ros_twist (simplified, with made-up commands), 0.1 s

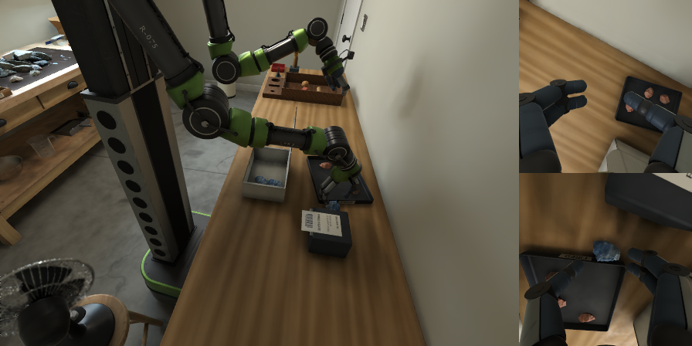R 611 -22 881, 0 0 -100, -87 -49 0, 62, tips 0 -41 145, 12 39 146, -12 39 146. L 565 344 1093, 44 24 -86, 48 -88 0, 47, tips 0 33 130, 12 -32 131, -12 -31 131. Base. Camera 480 -650 1476, -16 74 -66, 97 26 5

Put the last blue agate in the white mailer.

right_twist: {linear: {x: 0.003, y: 0.001, z: -0.074}, angular: {x: 0.00, y: 0.00, z: 0.00}}
right_gripper: {position: 0.062}
right_thumb: {thumb_x: 0.000, thumb_y: 0.000, thumb_z: 0.000}
right_index: {index_x: 0.000, index_y: 0.000, index_z: 0.000}
right_middle: {middle_x: 0.000, middle_y: 0.000, middle_z: 0.000}
left_twist: {linear: {x: 0.000, y: 0.000, z: 0.000}, angular: {x: 0.00, y: 0.00, z: 0.00}}
left_gripper: {position: 0.047}
left_thumb: {thumb_x: 0.000, thumb_y: 0.000, thumb_z: 0.000}
left_index: {index_x: 0.000, index_y: 0.000, index_z: 0.000}
left_middle: {middle_x: 0.000, middle_y: 0.000, middle_z: 0.000}
cmd_vel: {linear: {x: 0.000, y: 0.000}, angular: {z: 0.00}}
